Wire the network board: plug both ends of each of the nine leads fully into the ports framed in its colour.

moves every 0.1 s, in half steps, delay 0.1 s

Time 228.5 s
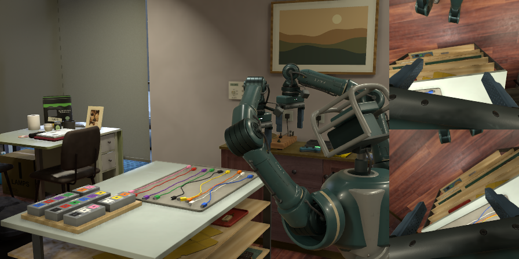C510 R591574691499600500422500437110e659547673 L550583627500600499422500437110e533556559

hold
R500494500 L500494500
R500480500e500482500 L500480500e500482500
R500464500e500464500 L500464500e500464500
R500454500e500456500 L500454500e500456500
R500454500e498458500 L500454500e502456502
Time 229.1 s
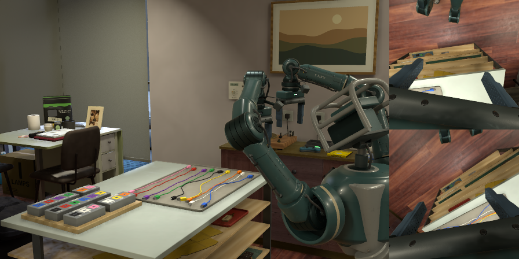C510 R591569691499600500422500437110e659543673 L550578627500600500422500437110e533552559

R500460500e500458500 L500460500e500458500
R500474500e504464502 L500474500e496466498
hold
hold
hold
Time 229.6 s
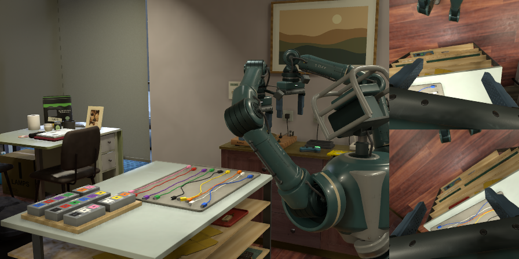C510 R591561691499600500422500437110e659534673 L550570627500600499422500437110e533543559

hold
hold
B501500503
L500500500 B504501515
B508502532
B511503548
